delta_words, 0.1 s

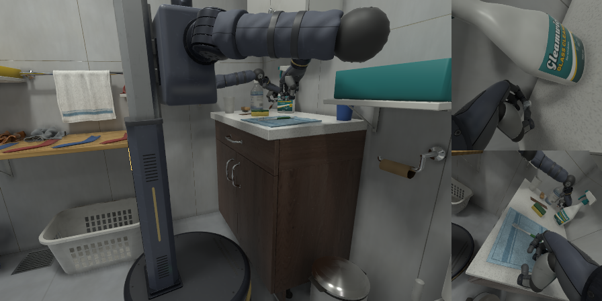R 231 47 867, 0 100 0, -16 0 99, 14, tips 17 26 106, 17 67 108, 6 43 74, -10 40 66, -21 39 59. L 318 82 1486, 7 89 46, -100 9 -3, 1, tips 18 -34 106, 19 -56 108, 6 -44 66, -10 -41 59, -21 -41 53. Base. Camera 1000, -1 26 97, 100 3 0

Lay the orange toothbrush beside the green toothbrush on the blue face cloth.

R right 0t500500500i499500500m500500500r500500500l500500500 L left 9 up 12 near 8 tipnear 2 cw 1 tipright 1 close 1t500499499i500503498m500500500r500500500l500500500 B500500500
